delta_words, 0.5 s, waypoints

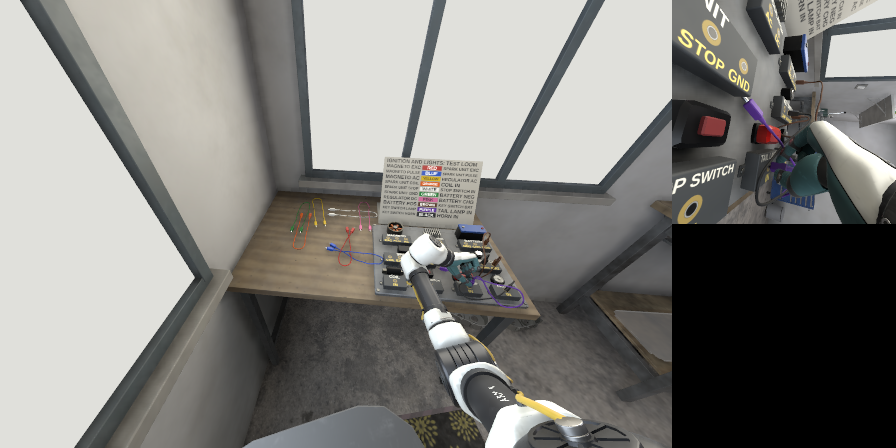R 442 606 443, 55 68 -49, 70 -5 72, 0, tips 13 39 124, 19 59 127, 7 45 62, -10 43 55, -22 42 51. Base. Camera 666, 1 64 77, 100 -1 0

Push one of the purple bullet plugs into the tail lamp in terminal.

R right 0 tipaway 0 open 1t504520492i501475489m500500500r500500500l500500500 B500500500
